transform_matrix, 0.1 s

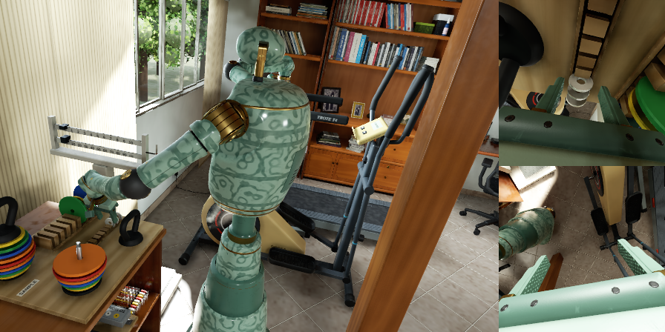R 84 -598 465, 0 0 -100, 0 -100 0, 110. L 491 243 71, 6 -34 -94, 99 15 1, 56. Base. Camera -352 1074 853, 29 -87 -41, -92 -37 12
right matrix: 1.000 -0.001 -0.003 0.084 -0.001 -1.000 -0.002 -0.598 -0.003 0.002 -1.000 0.465; gripper: 0.110
left matrix: -0.141 0.988 0.060 0.491 0.930 0.153 -0.335 0.243 -0.340 0.008 -0.940 0.071; gripper: 0.056
base: 0.000 0.000 0.000

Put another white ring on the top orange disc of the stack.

left matrix: -0.143 0.988 0.054 0.491 0.927 0.153 -0.341 0.245 -0.346 0.002 -0.938 0.070
